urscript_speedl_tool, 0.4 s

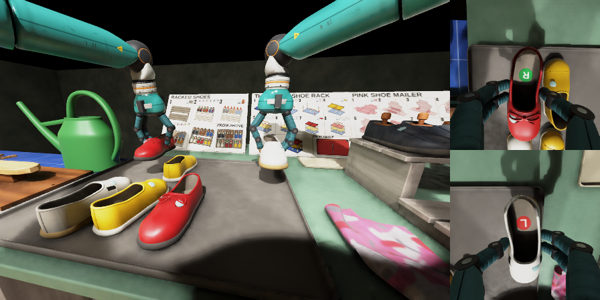R 133 104 446, -1 100 0, 99 1 -13, 47, tips 0 -33 145, 12 31 147, -12 32 147. L -215 106 509, 4 98 21, 98 0 -20, 45, tips 0 31 145, 12 -30 146, -12 -32 146. Base. Head 0 15. Camera 204, 0 26 97, 100 0 0

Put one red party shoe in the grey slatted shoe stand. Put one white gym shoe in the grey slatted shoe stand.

speedl(in_tool([-0.141, 0.195, -0.126, 0.00, -0.01, 0.02]), a=5) # right
rq_move(189) # right
set_thumb([0.000, 0.000, 0.000]) # right
set_index([0.000, 0.000, 0.000]) # right
set_middle([0.000, 0.000, 0.000]) # right
speedl(in_tool([-0.059, 0.241, -0.070, 0.07, -0.01, -0.33]), a=5) # left
rq_move(194) # left
set_thumb([0.000, 0.000, 0.000]) # left
set_index([0.000, 0.000, 0.000]) # left
set_middle([0.000, 0.000, 0.000]) # left
set_base([0.000, 0.000, 0.000])
set_head([0.00, 0.00])
